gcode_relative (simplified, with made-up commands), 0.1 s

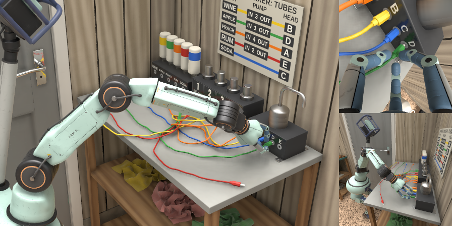R 674 -336 58, 74 1 -68, 34 -87 36, 18, tips 0 -18 147, 13 8 146, -15 10 147. Base. Camera -453 -1343 975, 51 71 -48, 82 -58 1

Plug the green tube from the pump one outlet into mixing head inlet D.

G91 G1 X0.0 Y0.0 Z0.0 A0.0 B0.0 C0.0 S20.5
